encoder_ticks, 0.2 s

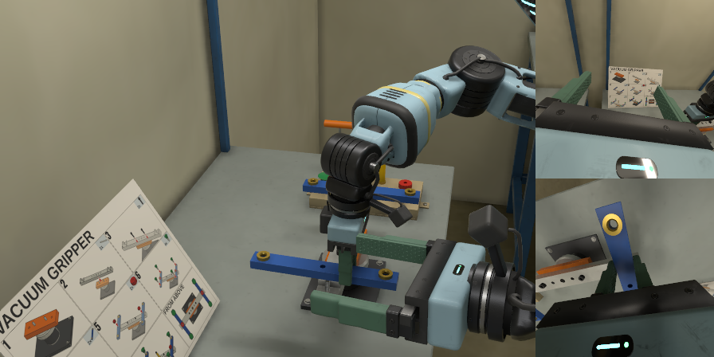R joints 134 3 -107 72 -68 80 65, 540 26 173, 1 0 -100, 0 100 0, 30. L joints 23 80 39 138 56 -53 -140, 472 370 437, 98 -15 -8, -16 -98 -9, 110. Torso joints 413. Base. Camera 373 870 825, 29 -83 -48, -95 -31 -5
3571,2079,829,2868,1270,2961,2783,30,2312,2956,2495,3622,2687,1440,452,110,413,0,0,2048

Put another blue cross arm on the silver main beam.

3571,2082,828,2880,1267,2956,2789,0,2312,2956,2495,3622,2687,1439,451,110,413,0,0,2048
